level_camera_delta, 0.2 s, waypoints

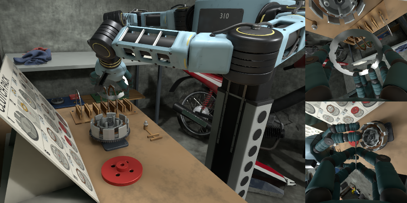R -126 179 709, 8 71 -70, -8 71 70, 0, tips 19 -6 130, 19 6 131, -19 6 130, -19 -6 131. L -120 210 671, -9 70 71, -95 -28 15, 100, tips 20 58 132, 19 -58 132, -19 -58 133, -19 57 133. Base. Camera 391, 2 37 93, 100 -6 0

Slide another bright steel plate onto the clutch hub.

R500500500500500500500t500497500i500503500m500503500r500497500 L500500500500500500485t499489502i500520503m500518503r500482503 B500500500
